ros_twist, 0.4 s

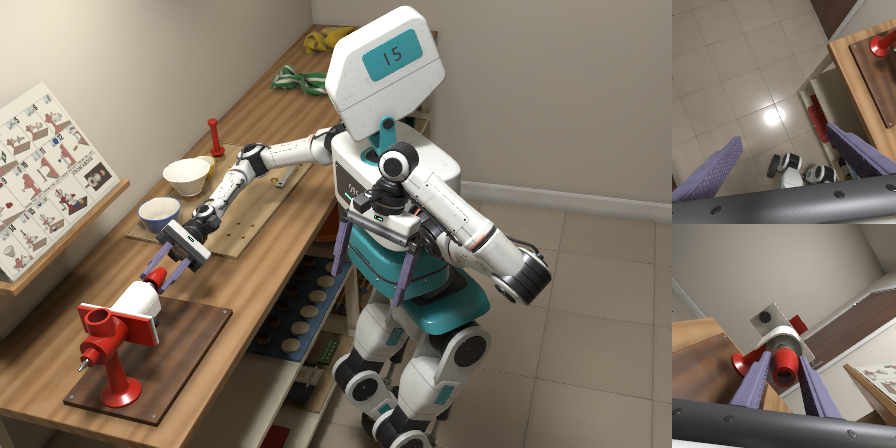R 633 -86 174, 72 70 0, 49 -51 71, 41. L 297 345 323, 30 0 -96, 48 -86 15, 128. Base. Camera 809 1389 1264, -33 -76 -56, -89 44 -7

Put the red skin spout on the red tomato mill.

right_twist: {linear: {x: 0.017, y: 0.018, z: 0.000}, angular: {x: 0.00, y: 0.00, z: 0.00}}
right_gripper: {position: 0.031}
left_twist: {linear: {x: 0.000, y: 0.000, z: 0.000}, angular: {x: 0.00, y: 0.00, z: 0.00}}
left_gripper: {position: 0.128}
cmd_vel: {linear: {x: 0.000, y: 0.000}, angular: {z: 0.000}}
